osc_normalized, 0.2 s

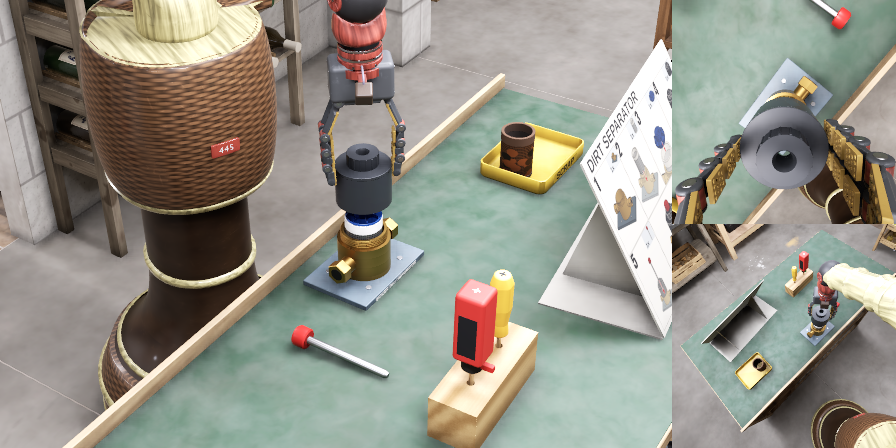R 694 5 200, 1 0 -100, -44 -90 0, 84. Camera 1897 -740 1102, -71 41 -58, 52 85 -3

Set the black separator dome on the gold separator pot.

[-0.004, -0.003, -0.002, 0.000, 0.000, 0.000, -0.06]
